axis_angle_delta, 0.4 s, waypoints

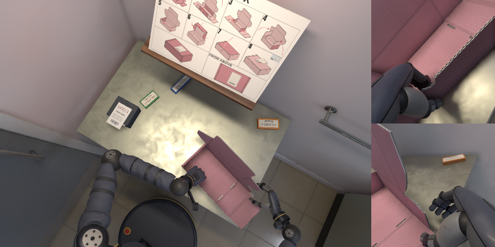R 580 -181 42, -24 73 -64, 94 34 4, 44, tips 15 18 124, 21 76 125, 4 76 125, -13 77 122, -28 79 109. L 457 67 17, -14 5 -99, -93 34 15, 0, tips 15 -38 125, 21 -52 125, 4 -50 123, -13 -49 122, -28 -51 110. Base. Camera 434 114 1231, 17 13 -98, 63 -78 0

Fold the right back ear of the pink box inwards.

right position: -1.0 0.4 -0.2; rotation: -0.29 0.19 -0.94 2.4; gripper: 4.4; thumb: 0.0 0.0 0.0; index: 0.0 0.0 0.0; middle: 0.0 0.0 0.0; ring: 0.0 0.1 0.0; little: 0.0 0.0 0.0
left position: -0.1 0.1 -1.1; rotation: 0.55 0.82 -0.18 1.0; thumb: 0.3 -2.5 -1.1; index: -0.1 1.0 -0.4; middle: 0.0 0.1 0.0; ring: 0.0 0.0 0.0; little: 0.0 0.0 0.0
base: 0.0 0.0 0.0
